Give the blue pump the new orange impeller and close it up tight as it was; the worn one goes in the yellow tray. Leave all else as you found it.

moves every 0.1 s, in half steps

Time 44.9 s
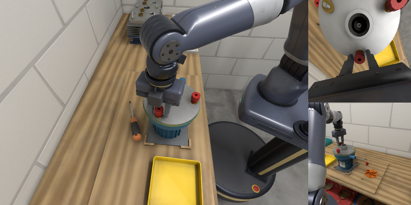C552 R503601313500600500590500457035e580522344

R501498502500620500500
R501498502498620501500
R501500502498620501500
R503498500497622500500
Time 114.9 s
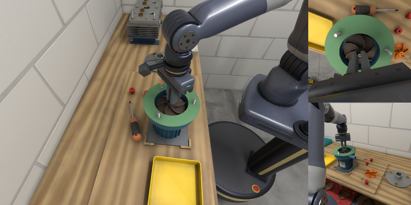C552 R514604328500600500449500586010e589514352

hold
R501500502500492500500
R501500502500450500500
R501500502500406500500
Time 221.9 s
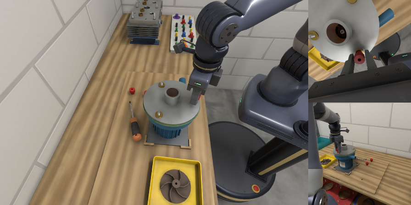C552 R532600327501600500543500590030e604506354

R501500502500566500500
R503500503500612500500
R503500503500620500500
R503500503500620500500
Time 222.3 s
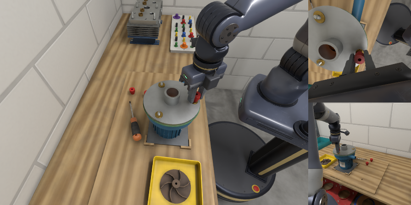C552 R532600327500600500594500534025e604506354

R503500503500618500500
R503500503500618500500
R503500503500620500500
R503500503500622500500
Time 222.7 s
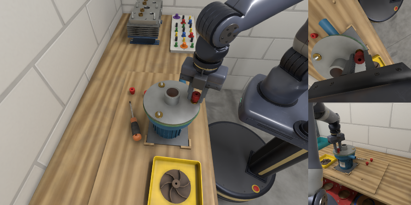C552 R532600327500600500591500459025e604506354

R503500503500620500500
R503500503498622501500
R503500503498620501500
R503500503498620501500
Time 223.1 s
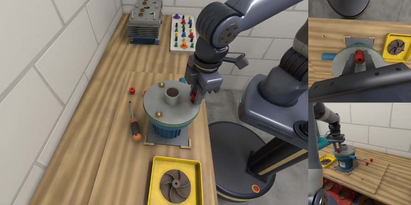C552 R532600327500600500514500401025e604506354

R503500503498620501500
R503500503498622501500
R503500503498622501500
R503500503498622501500
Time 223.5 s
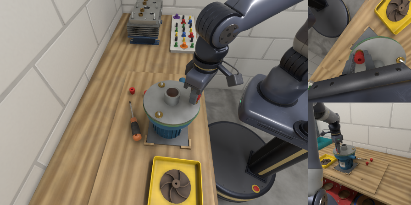C552 R532600327501600500431501428025e604506354

R503500503498620501500
R503500503498618501500
R503500503498618501500
R503500503498622501500
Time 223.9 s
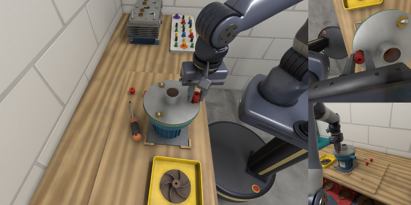C552 R532600327501600500400501509025e604506354

R503500503498622501500
R503500503498620501500
R503500503500614500500
R503500503501570502500
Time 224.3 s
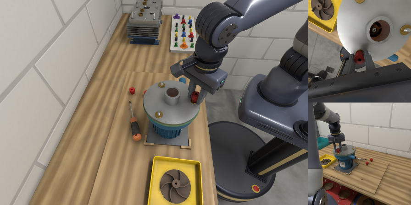C552 R532600327501600500434501575025e604506354

R503500503501528502500
hold
hold
R503500503500448500510
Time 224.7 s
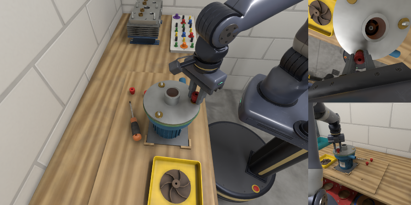C552 R532600327501600500440501580025e604506354

R503500503501398502500
R503500503501380502500
R500498500500380500500
R500498500500380500500
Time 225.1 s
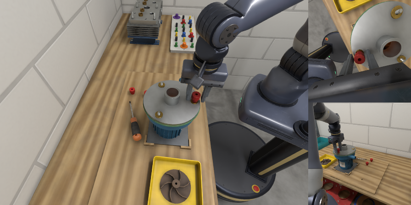C552 R532600327500600500400500506035e604506354

R501498502500378500500
R501498502500378500500
R501500502500382500500
R501500502500382500500
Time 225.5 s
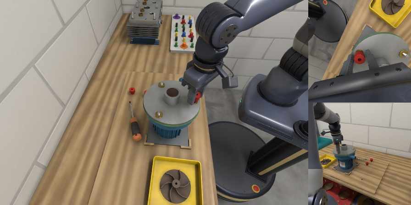C552 R532600327500600500433500425035e604506354

R501498502500380500500
R501498502500378500500
R501500502500380500500
R501500502500382500500
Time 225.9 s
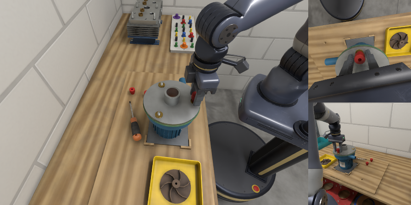C552 R532600327500600500507500400035e604506354

R501498502501380502500
R503498500501378502500
R503498500500380500500
R501500502500378500500
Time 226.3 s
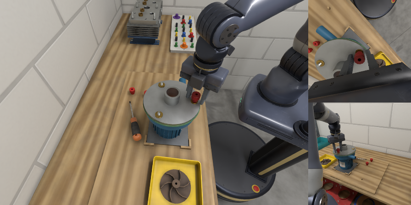C552 R532600327500600500588500452035e604506354

R501500502500382500500
R501498502500378500500
R501498502501380502500
R501500502501382502500
